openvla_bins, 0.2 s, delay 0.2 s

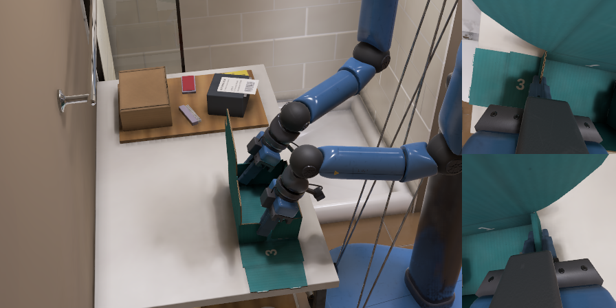R 34 58 1754, -56 68 47, -12 -63 77, 15. L 78 180 1589, -40 73 55, -12 -63 76, 2. Base. Camera 2057, -3 -77 -64

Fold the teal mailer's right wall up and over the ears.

128 128 128 128 128 128 0 128 128 128 128 128 128 61 128 128 128
